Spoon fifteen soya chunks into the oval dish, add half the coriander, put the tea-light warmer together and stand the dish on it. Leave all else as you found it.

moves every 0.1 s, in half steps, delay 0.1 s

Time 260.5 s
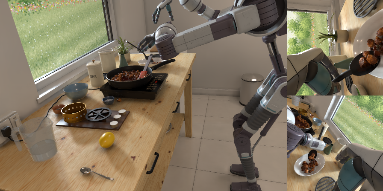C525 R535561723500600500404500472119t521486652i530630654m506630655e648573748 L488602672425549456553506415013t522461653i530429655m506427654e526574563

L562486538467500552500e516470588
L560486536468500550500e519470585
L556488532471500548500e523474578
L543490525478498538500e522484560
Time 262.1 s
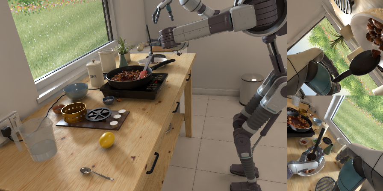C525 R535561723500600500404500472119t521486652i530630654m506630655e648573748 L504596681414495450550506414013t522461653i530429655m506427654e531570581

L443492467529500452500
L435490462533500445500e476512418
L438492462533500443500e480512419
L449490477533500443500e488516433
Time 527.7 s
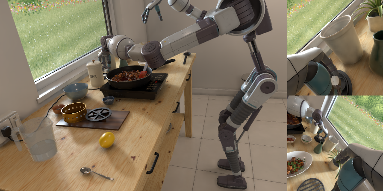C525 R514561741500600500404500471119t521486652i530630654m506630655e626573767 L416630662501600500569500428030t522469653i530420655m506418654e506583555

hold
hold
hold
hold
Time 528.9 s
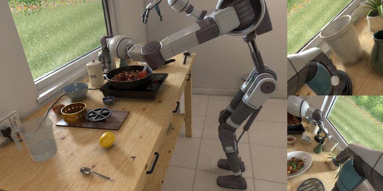C525 R514561741500600500404500471119t521486652i530630654m506630655e626573767 L416630662501600500569500428030t522469653i530420655m506418654e506583555

hold
hold
hold
Lt499491499
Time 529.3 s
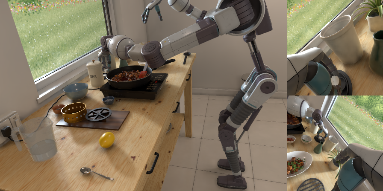C525 R514561741500600500404500471119t521486652i530630654m506630655e626573767 L416630662501600500569500428030t522469653i530420655m506418654e506583555

hold
L501506501
L503520506
L501530507
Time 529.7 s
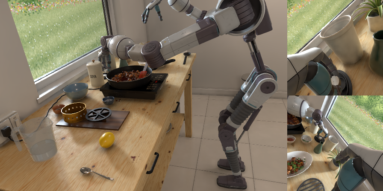C525 R514560741500600500404500471119t521486652i530630654m506630655e626573767 L416631662501600500569500428030t521469653i530421655m506418654e506584555

L500528506
L500516503
L501508499
hold
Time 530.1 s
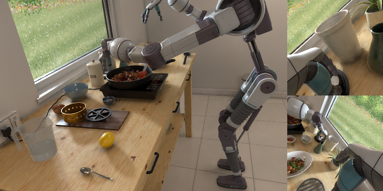C525 R514561741500600500404500471119t521486652i530630654m506630655e626573767 L416636663501600500569500428030t521469653i530421655m506418654e507585556

hold
hold
hold
hold
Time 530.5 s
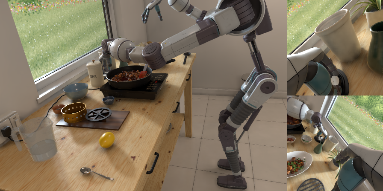C525 R514561741500600500404500471119t521486652i530630654m506630655e626573767 L417636663501600500569500428030t521469653i530421655m506418654e507585556

hold
L500500500
hold
hold
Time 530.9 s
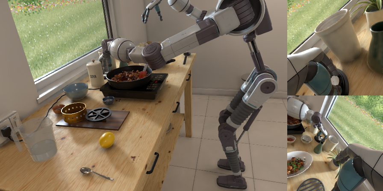C525 R514561741500600500404500471119t521486652i530630654m506630655e626573767 L416636663501600500569500428030t521469653i530421655m506418654e507585556

hold
hold
hold
hold
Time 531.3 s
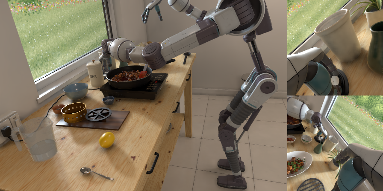C525 R514561741500600500404500471119t521486652i530630654m506630655e626573767 L416636663501600500569500428030t521469653i530421655m506418654e507585556

hold
Lt501491498i500504499
hold
hold
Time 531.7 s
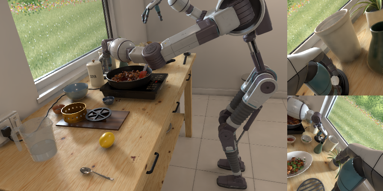C525 R514561741500600500404500471119t521486652i530630654m506630655e626573767 L416636663501600500569500428030t521469653i530421655m506417654e507585556

hold
hold
hold
hold
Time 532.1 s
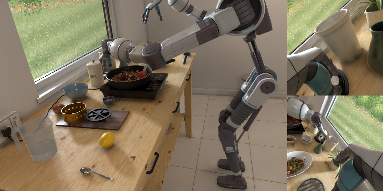C525 R514561741500600500404500471119t521486652i530630654m506630655e626573767 L416636663501600500569500428030t521469653i530421655m506417654e507585556

hold
Lt501494499i500503499m500502499
Lt500499500i500501500m500501500
Lt500501500i500499500m500499500
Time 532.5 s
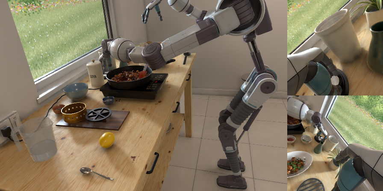C525 R514561741500600500404500471119t521486652i530630654m506630655e626573767 L416636663501600500569500428030t522469653i530420655m506417654e507585556

hold
Lt500501500i500499500m500499500
Lt500501500i500499500m500499500
Lt500504500i500496500m500496500
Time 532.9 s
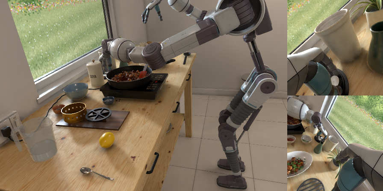C525 R514561741500600500404500471119t521486652i530630654m506630655e626573767 L416636663501600500569500428033t521471653i530419655m506416655e507585556

Lt500507500i500490500m500493500
Lt500507500i500489500m500492500
Lt500504500
Lt500501500
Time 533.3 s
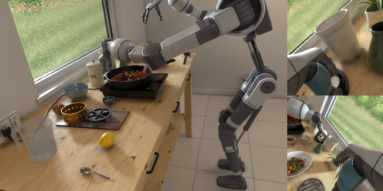C525 R514561741500600500404500471119t521486652i530630654m506630655e626573767 L416636663501600500569500428048t521477653i530409655m506408655e507585556

hold
hold
hold
L500494500
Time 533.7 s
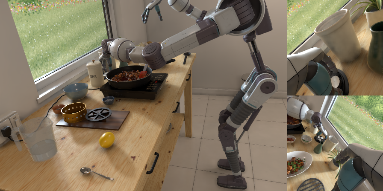C525 R514561741500600500404500471119t521486652i530630654m506630655e626573767 L416636663501600500569500428051t521478653i530407655m505407655e507585556

L499474499
L496454496500496500500
L489446483500488500500
L482446470500480500500
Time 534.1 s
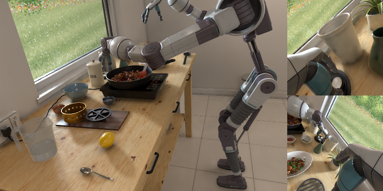C525 R514560741500600500404500471119t521486652i530630654m506630655e626573767 L416630662500600500571500429050t521478653i530407655m505407655e506583555

L472448457500470500500e490472473
L467450451500466500500
L467452451500466500500
L471458456500468500500
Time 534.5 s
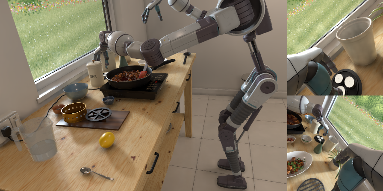C525 R514561741500600500404500471119t521486652i530630654m506630655e626573767 L410619653501600501584500446050t521478653i530407655m506407655e504577550

L478466466499474501500
L486476477499484501500
L493488490
L497496497499498499500
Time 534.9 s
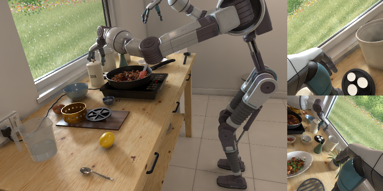C525 R514561741500600500404500471119t521486652i530630654m506630655e626573767 L406613647500600501592500460050t521478653i530407655m506407655e503575548

hold
hold
hold
hold
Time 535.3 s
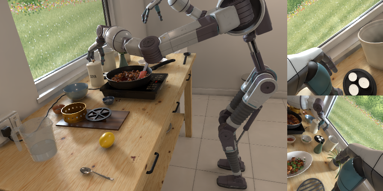C525 R514561741500600500404500471119t521486652i530630654m506630655e626573767 L406612647501600500592499460050t521478653i530407655m506407655e503575549

hold
L501500501
hold
hold
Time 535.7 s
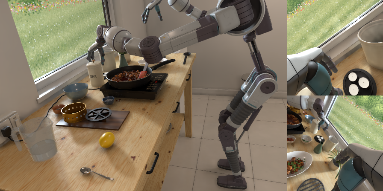C525 R514561741500600500404500471119t521486652i530630654m506630655e626573767 L406612647501600500592499460050t521478653i530407655m506407655e503575549

hold
hold
hold
hold
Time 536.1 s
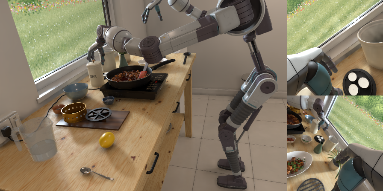C525 R514561741500600500404500471119t521486652i530630654m506630655e626573767 L406612647501600500592499460050t521478653i530407655m506407655e503575549

hold
hold
hold
hold
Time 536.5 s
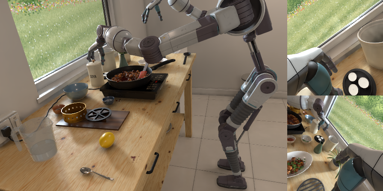C525 R514561741500600500404500471119t521486652i530630654m506630655e626573767 L406612647501600500592499460050t521478653i530407655m506407655e503575549

hold
hold
hold
hold
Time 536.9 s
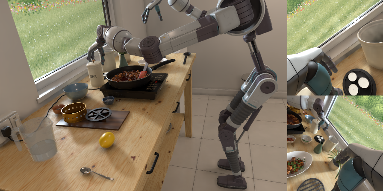C525 R514561741500600500404500471119t521486652i530630654m506630655e626573767 L406612647501600500592499460050t521478653i530407655m506407655e503575549

hold
hold
hold
hold
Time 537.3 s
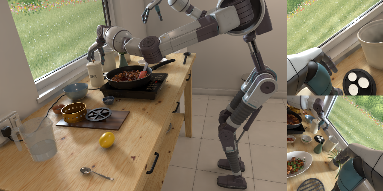C525 R514561741500600500404500471119t521486652i530630654m506630655e626573767 L406612647501600500592499460050t521478653i530407655m506407655e503575549

hold
hold
hold
hold
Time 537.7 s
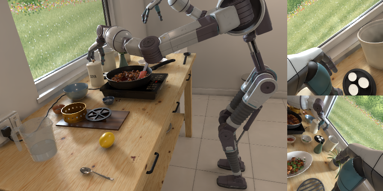C525 R514561741500600500404500471119t521486652i530630654m506630655e626573767 L406612647501600500592499460050t521478653i530407655m506407655e503575549

hold
hold
hold
hold
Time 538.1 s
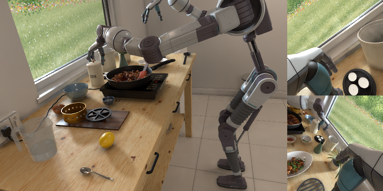C525 R514561741500600500404500471119t521486652i530630654m506630655e626573767 L406612647501600500592499460050t521478653i530407655m506407655e503575549

hold
hold
hold
hold
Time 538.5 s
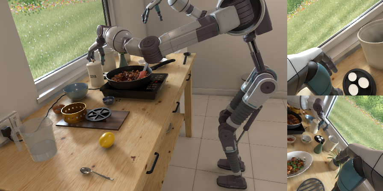C525 R514561741500600500404500471119t521486652i530630654m506630655e626573767 L406612647501600500592499460050t521478653i530407655m506407655e503575549

hold
hold
hold
hold
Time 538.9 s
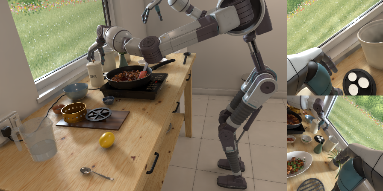C525 R514561741500600500404500471119t521486652i530630654m506630655e626573767 L406612647501600500592499460050t521478653i530407655m506407655e503575549

hold
hold
hold
hold
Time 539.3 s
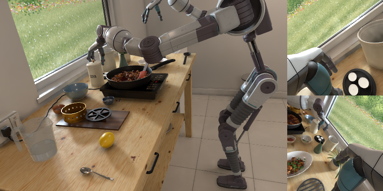C525 R514561741500600500404500471119t521486652i530630654m506630655e626573767 L406612647501600500592499460050t521478653i530407655m506407655e503575549

hold
hold
hold
hold
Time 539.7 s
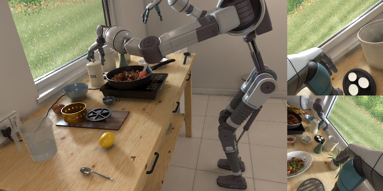C525 R514561741500600500404500471119t521486652i530630654m506630655e626573767 L406612647501600500592499460050t521478653i530407655m506407655e503575549

hold
hold
hold
hold
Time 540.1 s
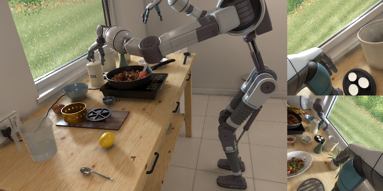C525 R514561741500600500404500471119t521486652i530630654m506630655e626573767 L406612647501600500592499460050t521478653i530407655m506407655e503575549

hold
hold
hold
hold
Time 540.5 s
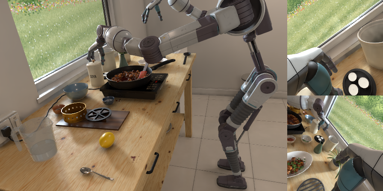C525 R514561741500600500404500471119t521486652i530630654m506630655e626573767 L406612647501600500592499460050t521478653i530407655m506407655e503575549

hold
hold
hold
hold
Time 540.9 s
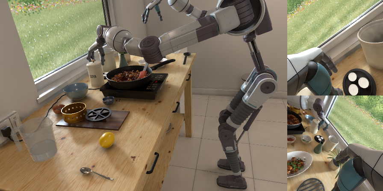C525 R514561741500600500404500471119t521486652i530630654m506630655e626573767 L406612647501600500592499460050t521478653i530407655m506407655e503575549

hold
hold
hold
hold
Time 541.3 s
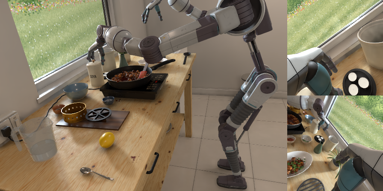C525 R514561741500600500404500471119t521486652i530630654m506630655e626573767 L406612647501600500592499460050t521478653i530407655m506407655e503575549

Lt500501500i500497500
Lt500515501i500481498m500490500
Lt500538497i500459491m500469496
Lt500555485i500450484m500450487
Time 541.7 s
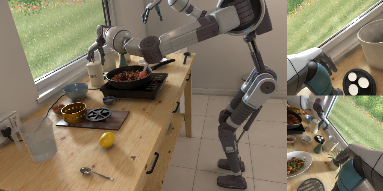C525 R514561741500600500404500471119t521486652i530630654m506630655e626573767 L406612647501600500592499460067t521486654i530395654m505401655e503575549

Lt498547481i499458481m500447479
Lt499530481
Lt500514487i500485490m500483489
Lm500493495
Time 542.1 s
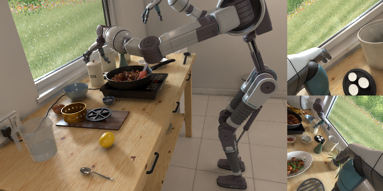C525 R514561741500600500404500471119t521486652i530630654m506630655e626573767 L406612647501600500592499460119t520540635i529346635m505344635e503575549

hold
Li500499499
hold
hold
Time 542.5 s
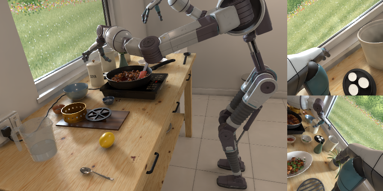C525 R514561741500600500404500471119t521486652i530630654m506630655e626573767 L406612647501600500592499460119t521544630i530340631m505340632e503575549

hold
hold
hold
hold
